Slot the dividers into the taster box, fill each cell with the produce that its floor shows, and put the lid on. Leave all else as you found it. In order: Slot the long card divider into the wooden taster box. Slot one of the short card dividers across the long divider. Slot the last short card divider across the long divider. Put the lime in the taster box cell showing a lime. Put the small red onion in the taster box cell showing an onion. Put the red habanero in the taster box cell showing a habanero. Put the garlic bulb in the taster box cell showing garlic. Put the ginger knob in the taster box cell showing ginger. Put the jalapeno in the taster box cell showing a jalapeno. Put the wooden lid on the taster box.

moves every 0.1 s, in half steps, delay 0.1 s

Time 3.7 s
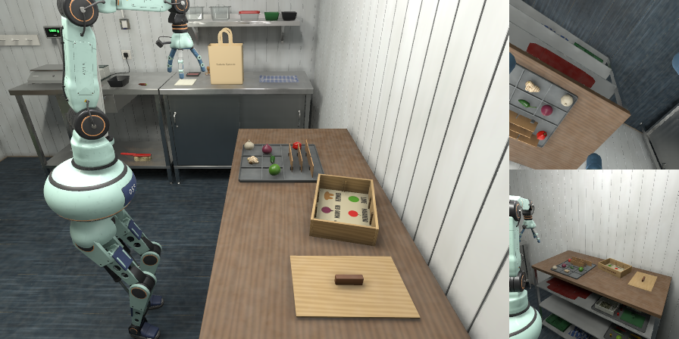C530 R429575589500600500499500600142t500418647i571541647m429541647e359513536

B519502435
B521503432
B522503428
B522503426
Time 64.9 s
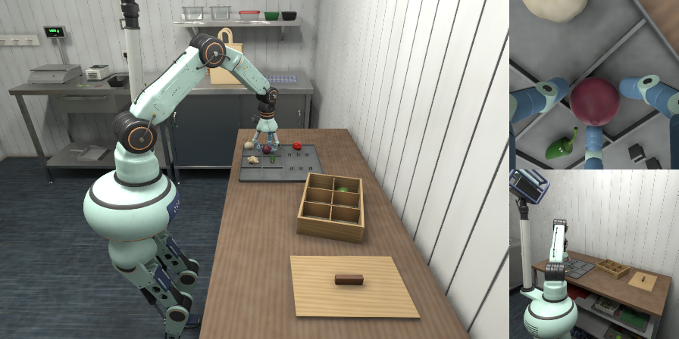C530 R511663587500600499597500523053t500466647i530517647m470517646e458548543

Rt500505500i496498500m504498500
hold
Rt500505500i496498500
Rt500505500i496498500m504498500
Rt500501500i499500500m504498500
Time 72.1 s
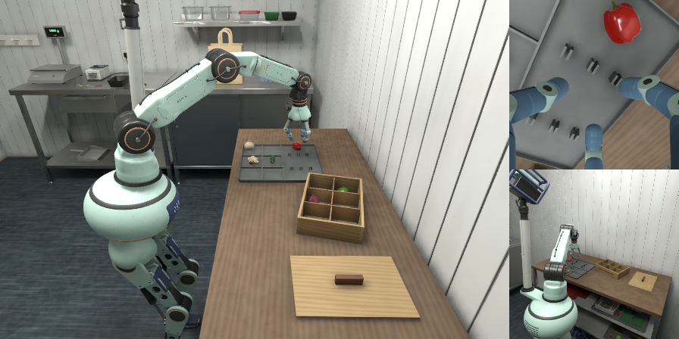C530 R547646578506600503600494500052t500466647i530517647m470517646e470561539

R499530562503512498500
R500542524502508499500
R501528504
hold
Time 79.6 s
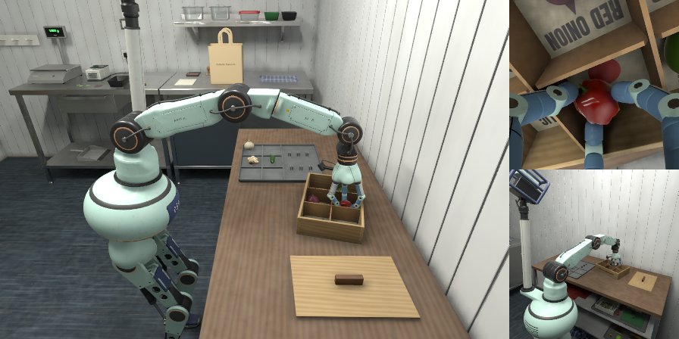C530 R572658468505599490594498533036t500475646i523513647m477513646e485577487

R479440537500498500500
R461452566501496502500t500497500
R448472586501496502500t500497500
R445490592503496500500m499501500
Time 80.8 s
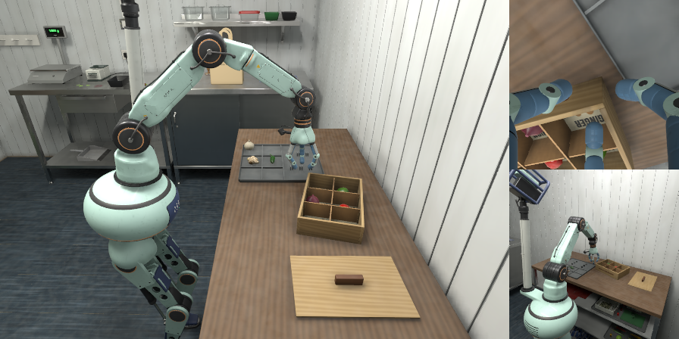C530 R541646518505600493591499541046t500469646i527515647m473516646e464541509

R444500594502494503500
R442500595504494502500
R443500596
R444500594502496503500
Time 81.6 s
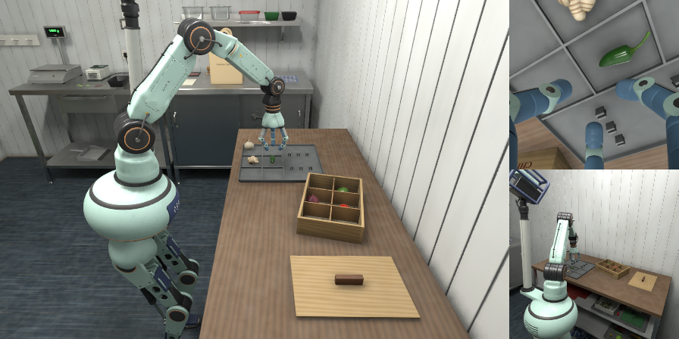C530 R517646557503600496587499548046t500469646i527515647m473516646e452534525

R443500596501494502500
R443500596504494502500
R444500594504496502500
R445502592502496503500
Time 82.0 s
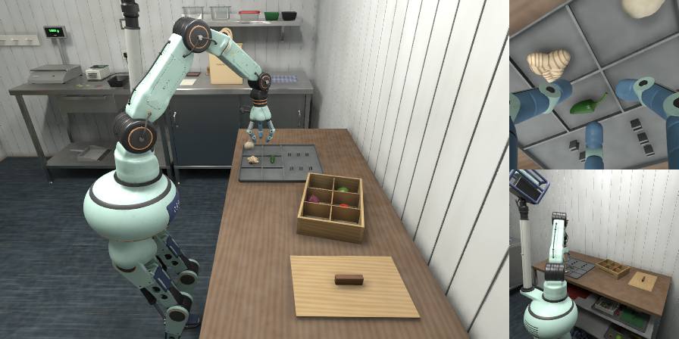C530 R503646580502600498585500552046t500469646i527515647m473516646e448534534

R445506592502494503500
R450514582
R468530552503496500500
R488542521
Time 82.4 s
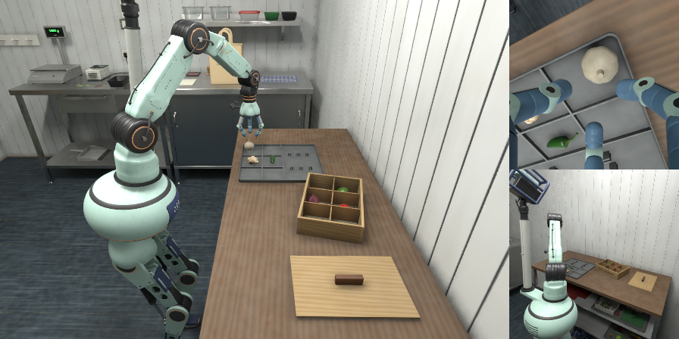C530 R491648598501600498584500555046t500469646i527515647m473516646e445536543

R498530504
hold
hold
hold
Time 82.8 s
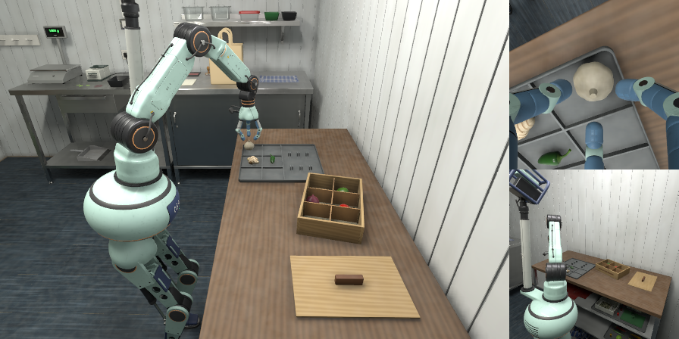C530 R491653599501600499583500555046t500469646i527515647m473516646e446539546

R502520499t500496500i504502500m496502500
R500540497501500502500
R500548497
R500540497
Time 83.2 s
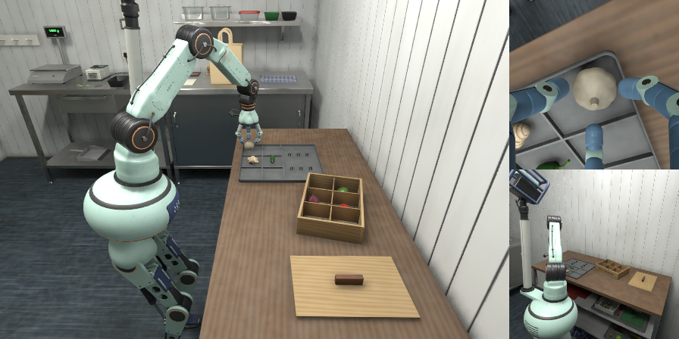C530 R491659599500600499583501555052t500466646i530517647m470517646e447541547

R502524499
R500506500
hold
hold
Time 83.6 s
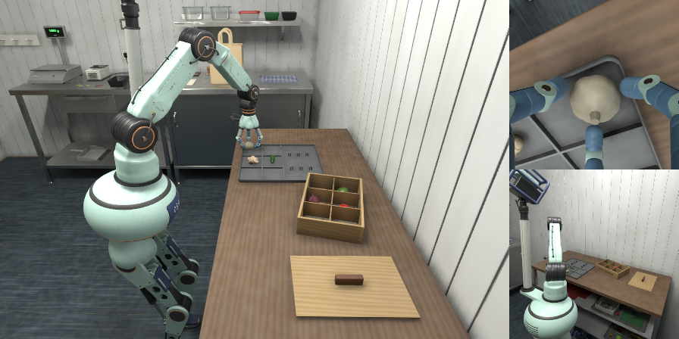C530 R491663599500600500583500555054t500465646i530517647m469518646e449543549

Rt500504500i495498500m504498500
hold
Rt500504500i496498500
Rt500504500i496497500m504498500
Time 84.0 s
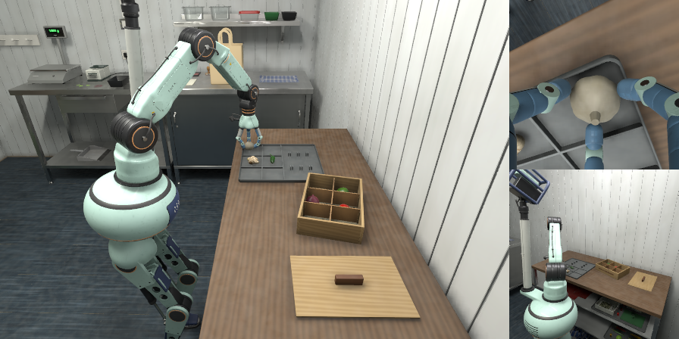C530 R491663599500600500583500555047t500468646i527516647m472516646e449543549

Rt500504500i496497500m503498500
Rt500504500i496497500m503498500
Rt500501500i498499499m501499500
Rt500504498i494496497m505497498
Rt500507498i491494496m508495497
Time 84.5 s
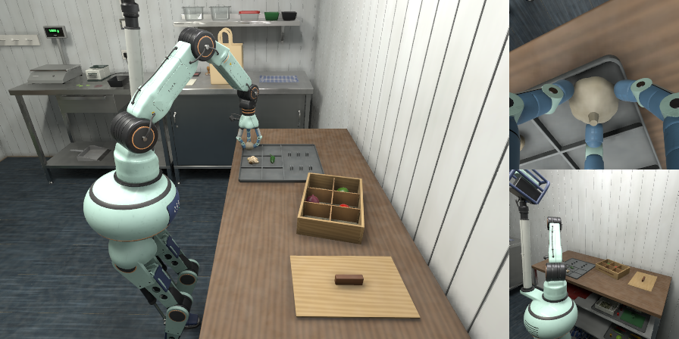C530 R491663599500600500583500555042t500471647i525515647m474515647e449543549

hold
hold
R500474500t500506498
R500446500
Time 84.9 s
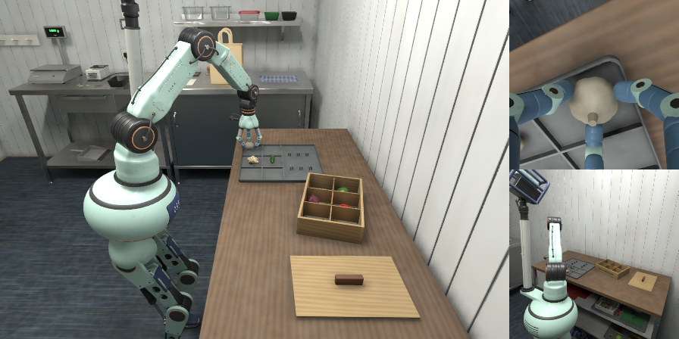C530 R491662599500600499583500555041t500471647i524514646m475514646e449543549

R500426500
R500422500
R500432500
R500450500
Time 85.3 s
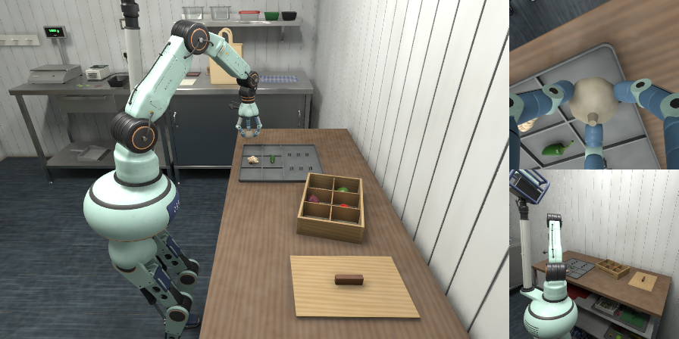C530 R491647599500600500583500555041t500471647i524514646m475514646e444537544

R500472500
hold
hold
hold
B500499500
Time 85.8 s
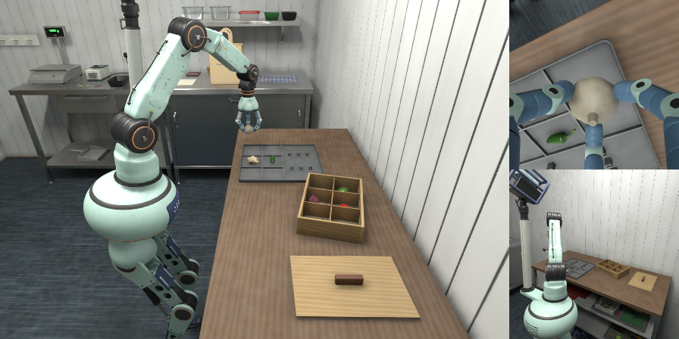C530 R491642599500600500583500555041t500471647i524514646m475514646e442534542

B500495500
B500490500
R500498497 B499484500
B499478500
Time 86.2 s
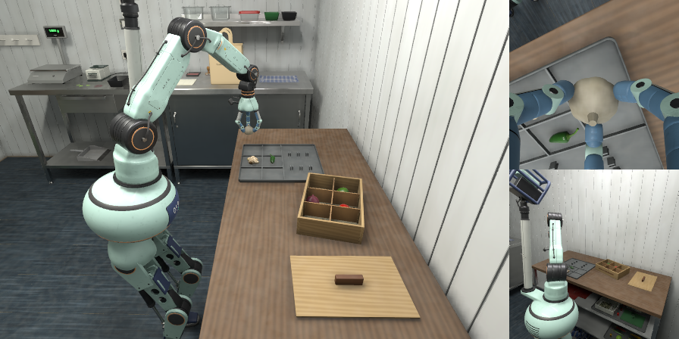C530 R491642596500600499583500555041t500471647i524514646m475514646e442534540

B499474500
B499471500
B499468500
B499466501
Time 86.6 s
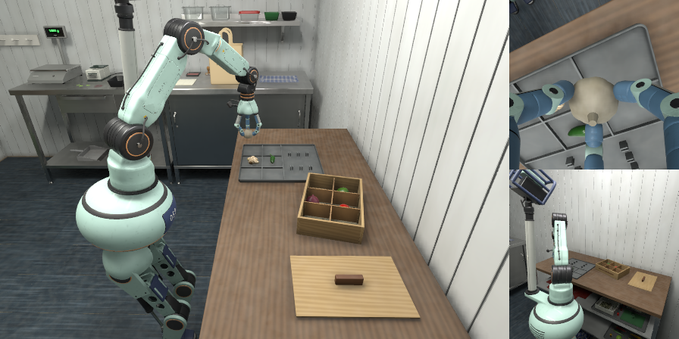C530 R490642585500600500583500555041t500471647i524514646m475514646e442534530

B499464501
B499464500
B499464500
Ri493494498m507496498 B499465500
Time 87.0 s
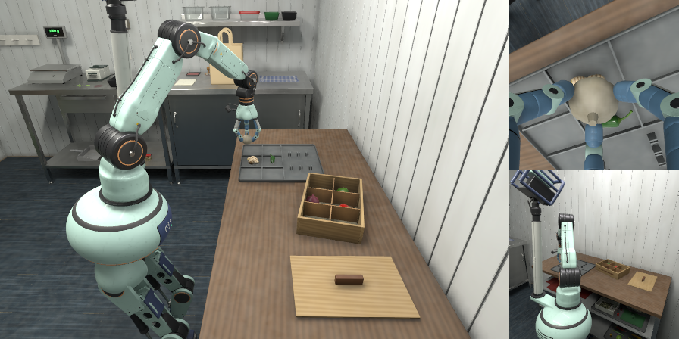C530 R489642571500600500583500556041t500471647i524514646m475514646e441534514

B499467500
B499471500
B499475500
B499478500
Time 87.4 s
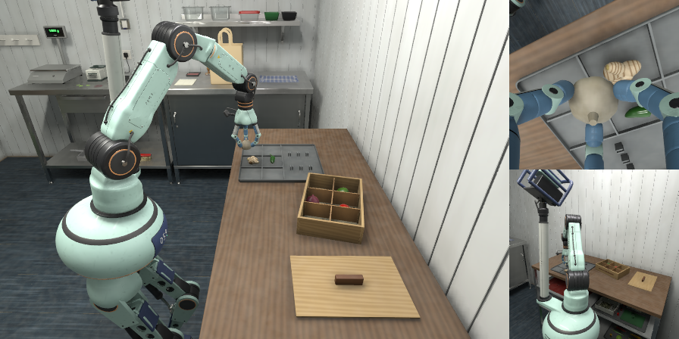C530 R488642556500600500583500556041t500471647i524514647m475514646e440534500

B499483500
B499488501
B500494500
hold
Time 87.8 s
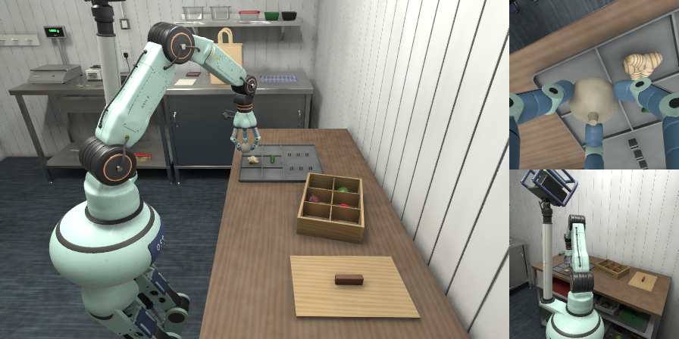C530 R488642548500600500583500556041t500471647i524514647m476514646e440534492

hold
hold
hold
hold
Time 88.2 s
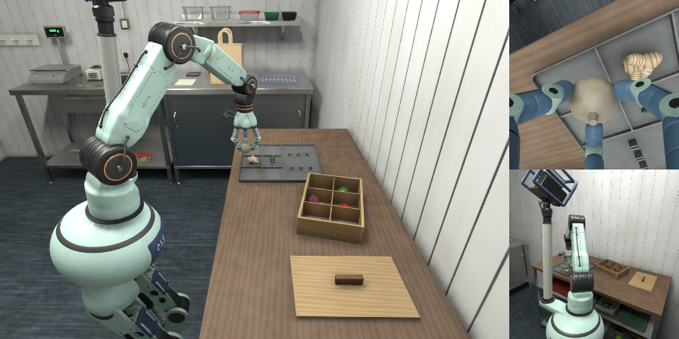C530 R488642549500600500583500556041t500471647i524514647m476514646e440534492

hold
hold
R517500479
R535500453
R550500433
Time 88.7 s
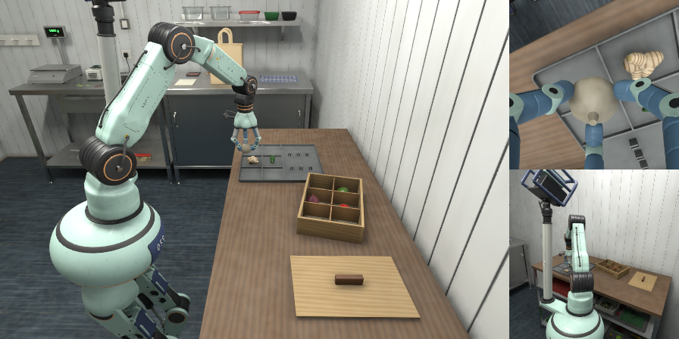C530 R489642547500600500583500556041t500471647i524514647m476514646e440534491

R558502423
R561502416
R562502415
R564500414
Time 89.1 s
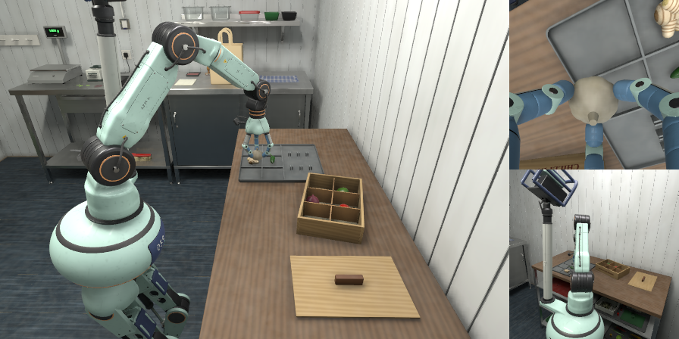C530 R501642531500600500583500556041t500471647i524514647m476514646e445533484

R563502416
R563502416
R563502416
R562500415
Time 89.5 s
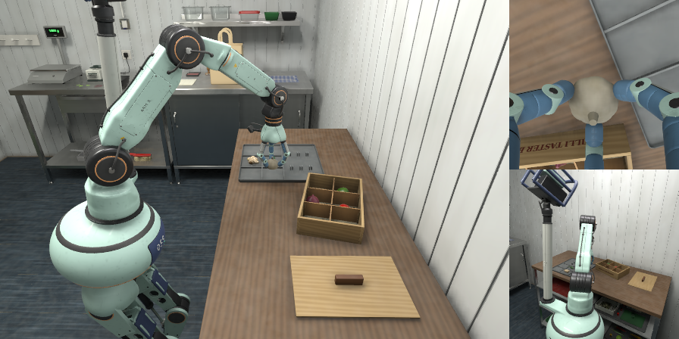C530 R514643515500600500583500556041t500471647i524514647m476514646e451535476

R562500415
R562502417
R563502416
R563500416
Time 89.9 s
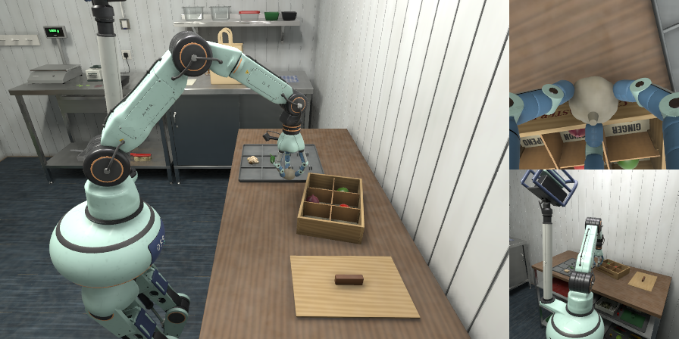C530 R527643497500600500583500556041t500471647i524514647m476514646e457539469

R562502417499500498500
R562502417
R562502415
R562502415
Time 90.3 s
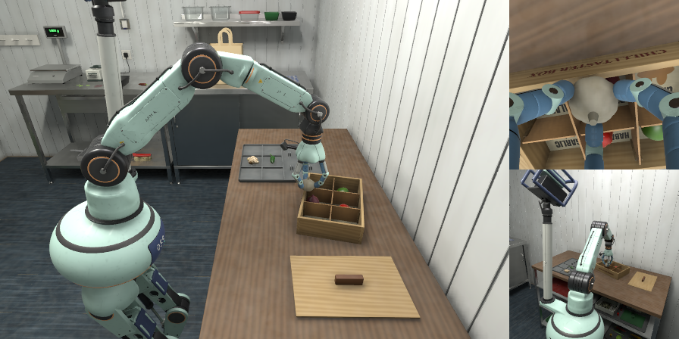C530 R543643476500600500583500556041t500471647i524514647m476514646e465545462

R563502416499498498500
R561500420
R556500424
R547502438
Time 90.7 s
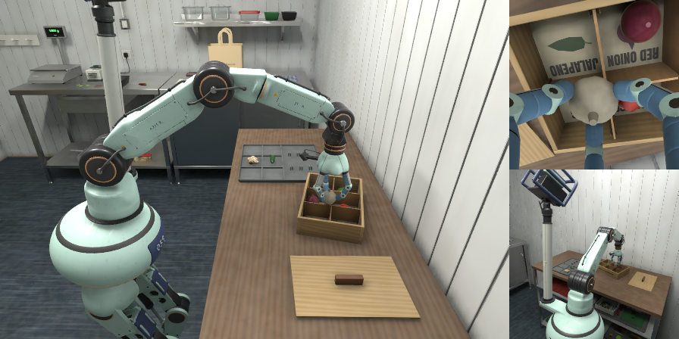C530 R557644458500600500583500557041t500471647i524514647m476514646e474556454

R532502455
R516500477i492495497
R505500494
hold
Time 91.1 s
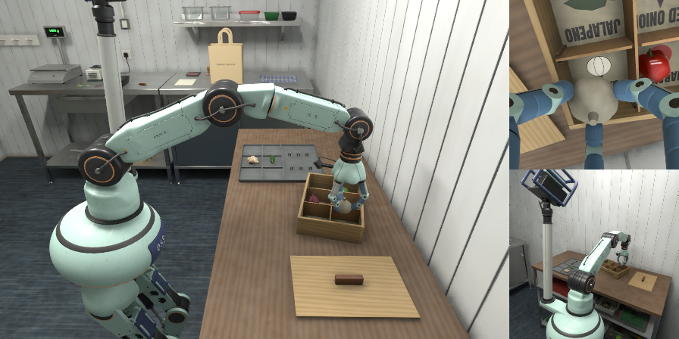C530 R564644448500600500583500556041t500471647i524514647m476514646e479565449

hold
hold
hold
R500518503
R500536503498502501500
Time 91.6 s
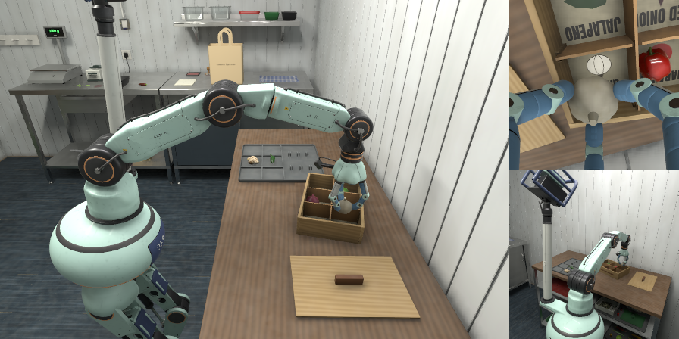C530 R564644448500600499583500556041t500471647i524514647m476514646e479565449

R501546502
R501542502
R500534500
R500526500
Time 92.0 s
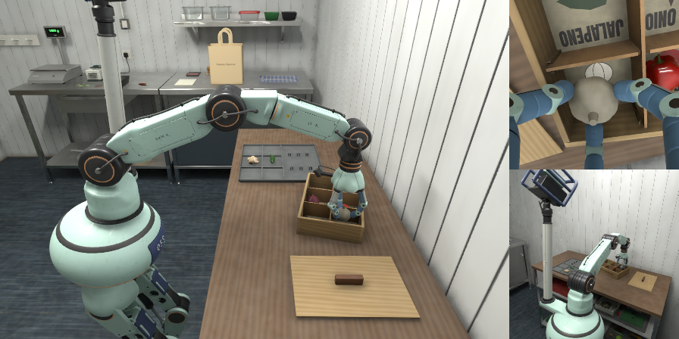C530 R564653448500600499583501556041t500471647i524514647m476514646e480569450

R500518500
R500514500
R500510500t500507498m506495498
hold
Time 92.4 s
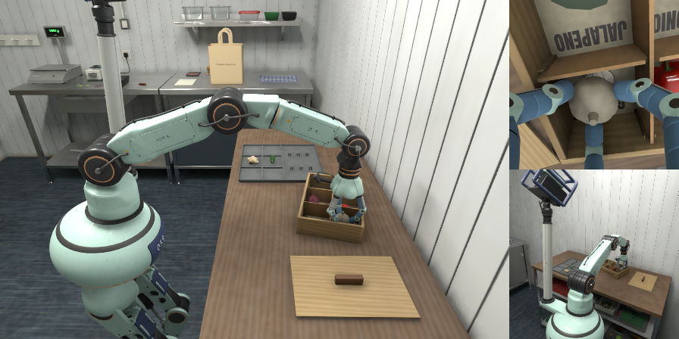C530 R564657448500600499583501556041t500471647i524514647m476514646e481570450

hold
hold
R500498500t500503499i496497499m503498499
R500492500t500499500i500499500m501500500
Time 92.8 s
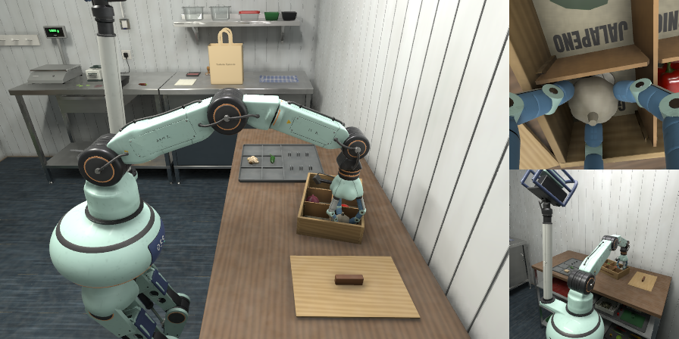C530 R564658448500600499583501556041t500471647i524514647m475514646e481571450

R497470502t500498500i502501500m498501500
R492448510500498500500t500496500i504502500m496502500
R478446538500492500500
R461458566500484500500t500498500i503502500m498501500
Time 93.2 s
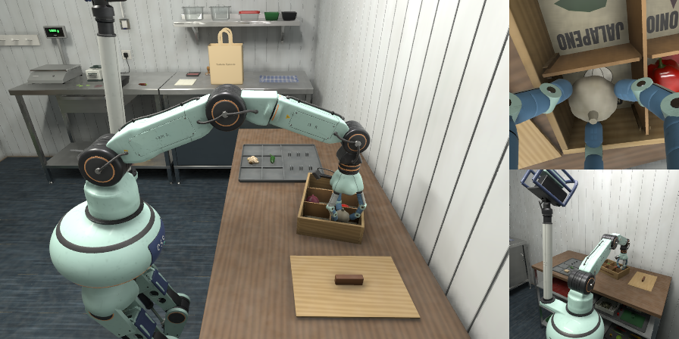C530 R564652449500600499583501556045t500469647i526515647m473515647e479567450

R452476585500478500500
R447492591500476500500m500501500
R447500591500478500500
R447500591501478502500
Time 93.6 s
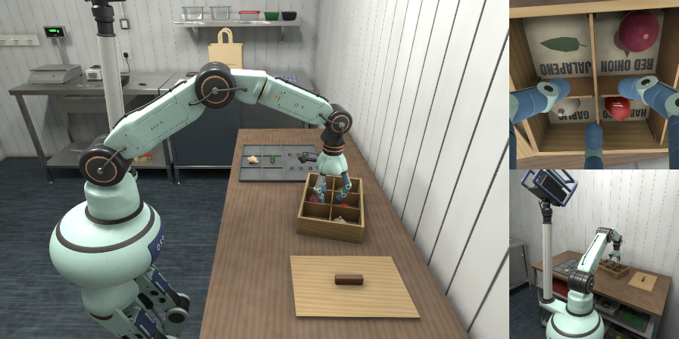C530 R554646466501600498574500568050t500467647i529517647m471516647e472554458

R448500590501478502500
R447500591501478502500
R448500590501478502500
R447500591501478502500
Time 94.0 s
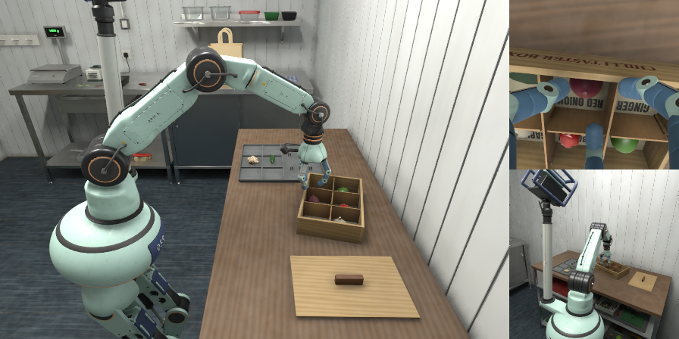C530 R542646486501600499561500579050t500467647i529517647m472517647e465547467

R447500591500478500500
R447500591500478500500
R448500590501478502500
R448500590501478502500
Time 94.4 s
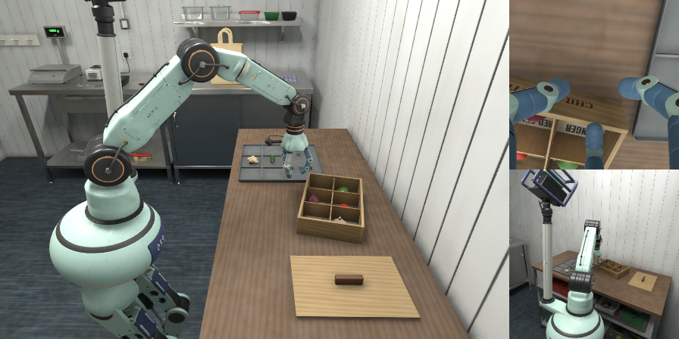C530 R530646505501600499547501588050t500467647i529517647m472517647e459543475

R448500590501478502500
R445500592501478502500
R445500592500476500500
R447500588500478500500
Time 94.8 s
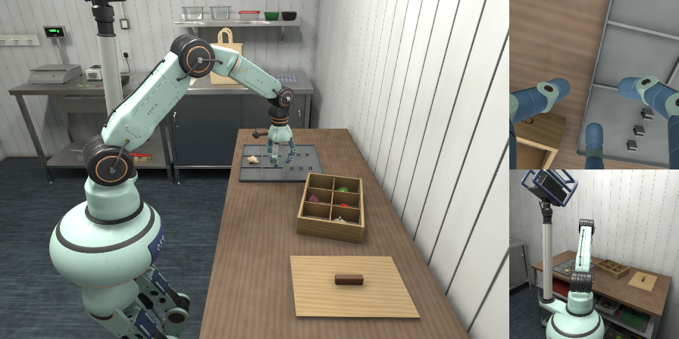C530 R519646525501600499532501595050t500467647i529517647m472517647e454542484

R447500591501478502500
R447500591501478502500
R447500591501478502500
R449504587501478502500
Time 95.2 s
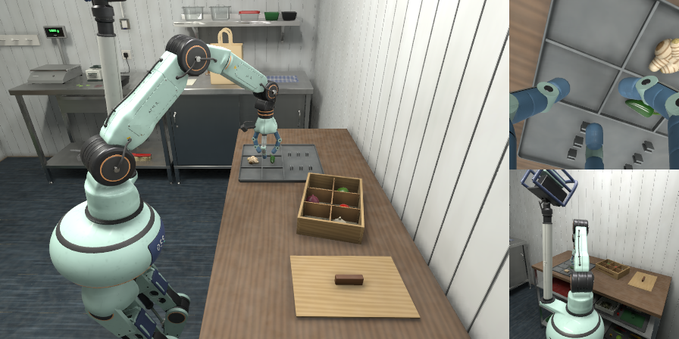C530 R507646545501600499515501599050t500467647i529517647m472517647e450543493

R453516582502478499500
R461532566502480499500
R478542538501484502500
R494544512501490502500
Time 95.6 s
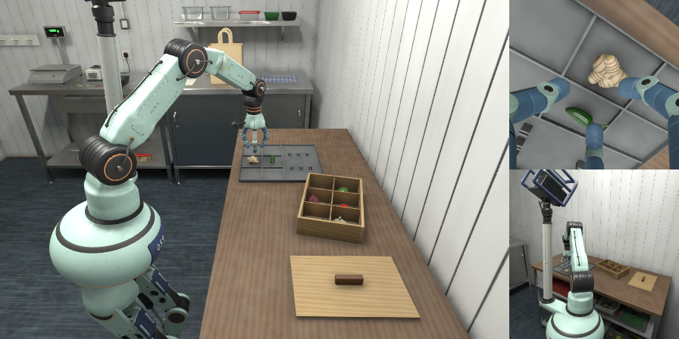C530 R497648561501600499501501600050t500467647i529517647m472517647e447547503

R501528502
R502510499
hold
R499500498500498500500
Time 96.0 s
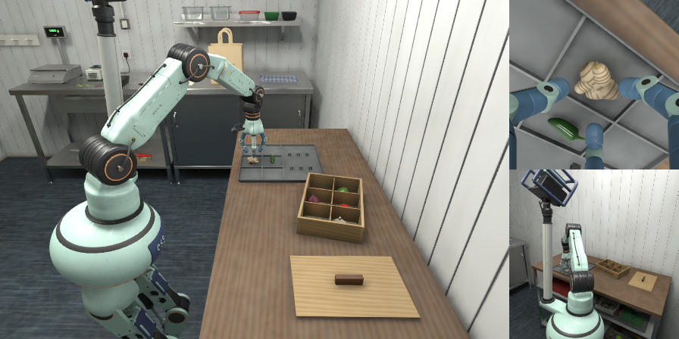C530 R496656564500600499495501600050t500467647i529517647m472517647e448550505

hold
R500500500500500500500
R500504500t500497500i502501499m497501500
R500522500500496500500
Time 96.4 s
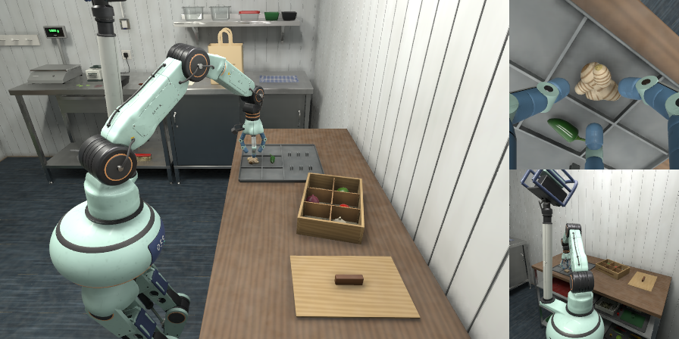C530 R495656564500600499494501600050t500467647i529517647m472517647e448550505

R500540500500492500500t500498500
R498544501i501501500
R497540500500498500500
R497524500
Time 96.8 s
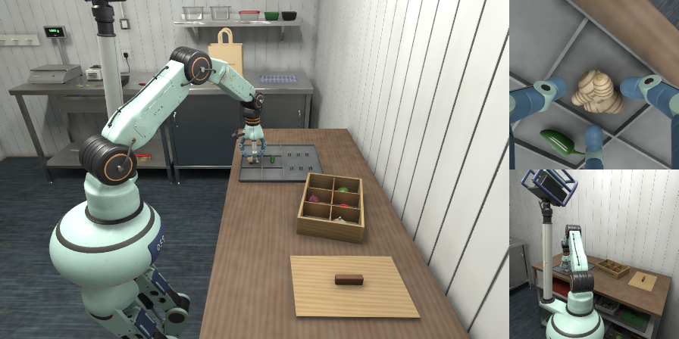C530 R495662564500600499490501600055t500464647i531518646m469518647e449553507

R500508500
hold
hold
Rt500505500i496498500m505498500
hold
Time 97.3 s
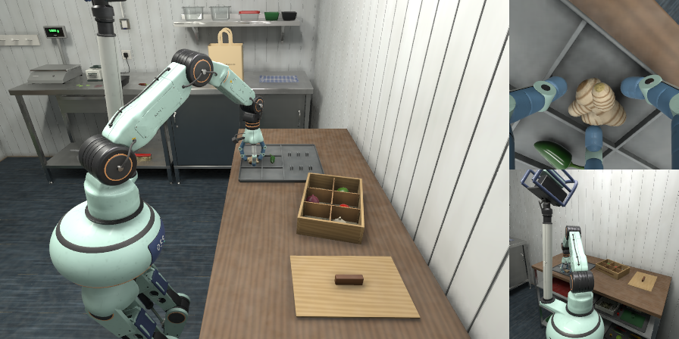C530 R495666564500600499490501600055t500464647i531518646m469518647e450555507

Rt500505500i496498500
Rt500505500i496497500m504497500
Rt500505500i496497500m504497500
Rt500505500m504497500
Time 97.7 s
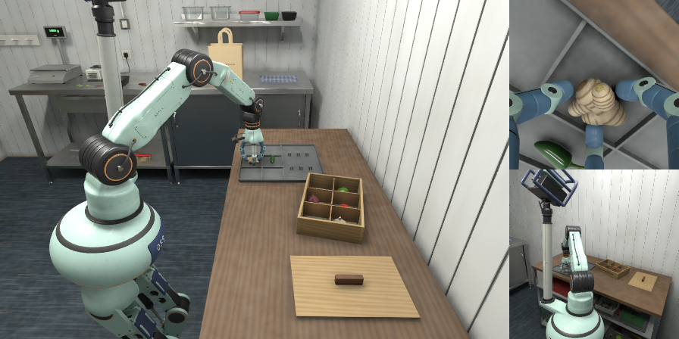C530 R495666564500600499490501600043t500471647i526515646m474515647e450555507

Rt500505500i496498500m504497500
Rt500505500i496498500m505498500
Rt500501499i499499499m502499499
Rt500504498i495497498m506497497
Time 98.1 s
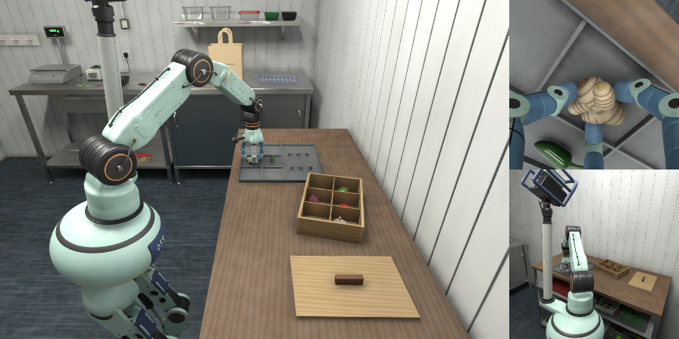C530 R495665564500600499490501600036t500475647i523514647m477513647e450555507

Rt500507497i491495496m509495496
hold
Rt500506498
Rt500503499i494496498m505498499
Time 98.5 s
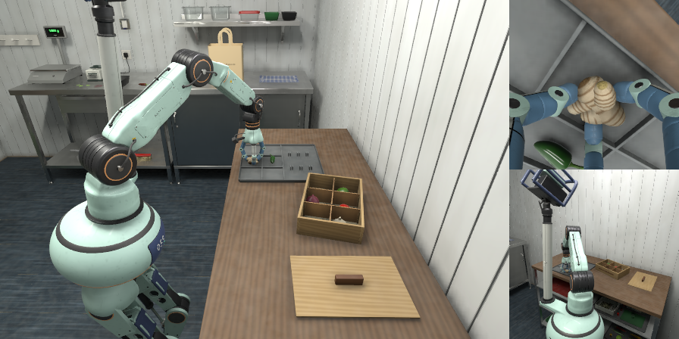C530 R495666564500600499490501600034t500477646i523513646m478512646e450555507

hold
hold
R500470500i495496498m506498498
R503438498
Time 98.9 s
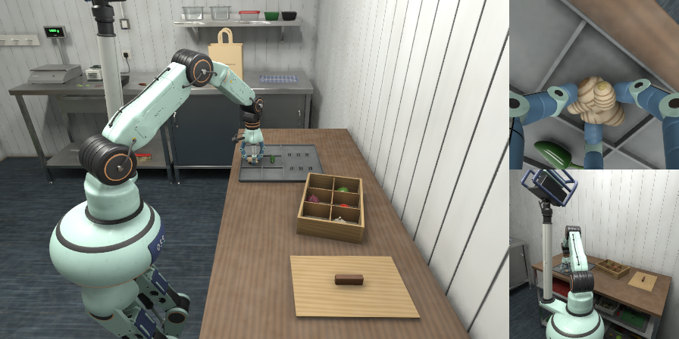C530 R495665564500600499490501600034t500476646i523513646m478512647e450555507

R512416486500498500500
R525418470498496501500
R546444448498492501500
R565476430500490500500
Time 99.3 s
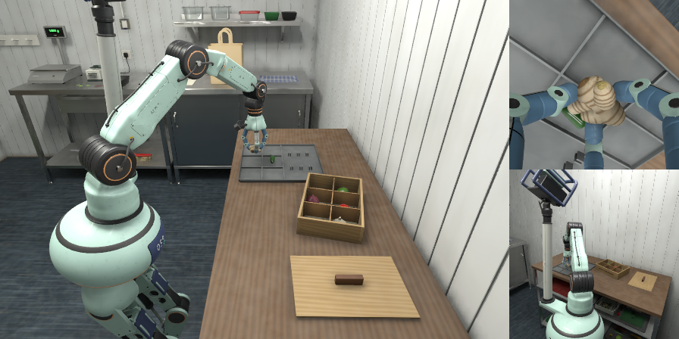C530 R498650561500600499489501599034t500476646i523513646m478512646e448547502

R577494422500490500500t500505498i493496497m507498497
R576500420500488500500t500504499i494497498m506498498
R576502420500488500500m505499498
R575502418499490498500t500503499
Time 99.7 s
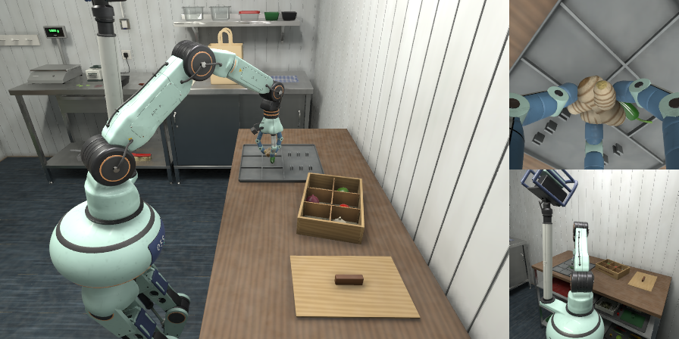C530 R515647543500600500480500598034t500476646i523513646m478512646e454547494

R575502418497490500500
R576500420500488500500
R576500420500488500500
R576500420499490498500
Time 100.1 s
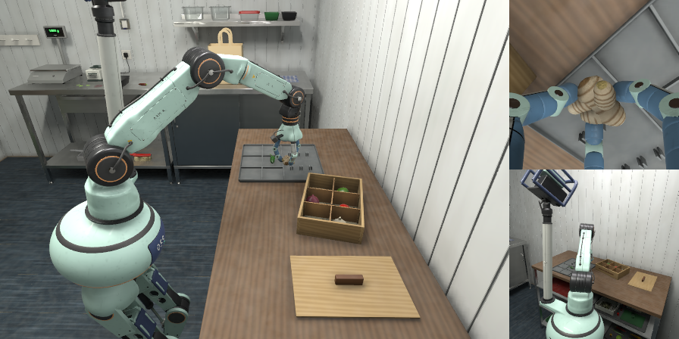C530 R530647527500600500472500596034t500476646i523513646m478513646e461550486

R574500421499490498500
R574502421499488498500
R572502422500490500500
R569502424500490500500
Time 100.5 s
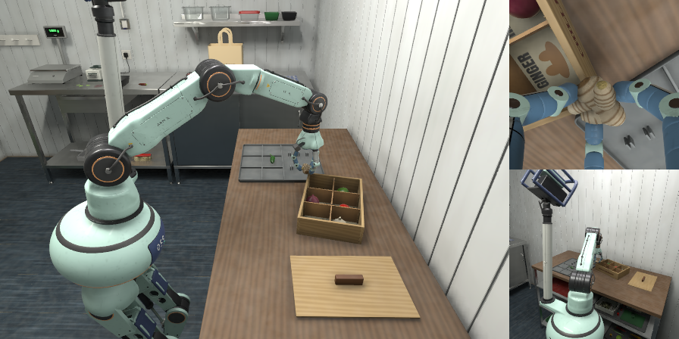C530 R546647510500600499464501593034t500476646i523513646m478513646e470558479

R557500438499492498500
R541500457499496498500
R521500478499498498500
hold
